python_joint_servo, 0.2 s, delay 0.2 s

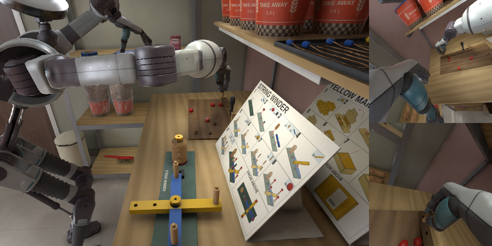R joints -51 138 75 83 90 -35 10, 929 -145 996, 15 10 -98, 81 56 18, 5, tips 22 44 152, 34 67 154, 9 70 154. L joints 147 38 -82 135 86 -97 96, 509 16 1203, 0 0 -100, -100 0 0, 119, tips 21 14 152, 30 -130 154, 6 -130 154. Torso joints 401. Camera 270 -1134 1406, 35 81 -47, 91 -41 -2
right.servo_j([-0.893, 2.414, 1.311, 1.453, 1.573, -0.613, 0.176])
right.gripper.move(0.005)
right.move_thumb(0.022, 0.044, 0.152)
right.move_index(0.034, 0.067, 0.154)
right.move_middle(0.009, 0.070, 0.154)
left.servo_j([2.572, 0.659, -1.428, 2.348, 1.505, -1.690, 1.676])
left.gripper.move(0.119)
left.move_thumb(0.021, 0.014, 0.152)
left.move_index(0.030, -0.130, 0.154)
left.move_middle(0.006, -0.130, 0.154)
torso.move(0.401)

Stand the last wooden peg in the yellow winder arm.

right.servo_j([-0.823, 2.192, 1.286, 1.720, 1.493, -0.648, 0.268])
right.gripper.move(0.000)
right.move_thumb(0.023, 0.053, 0.150)
right.move_index(0.033, 0.063, 0.153)
right.move_middle(0.009, 0.065, 0.152)
left.servo_j([2.574, 0.660, -1.428, 2.348, 1.506, -1.691, 1.675])
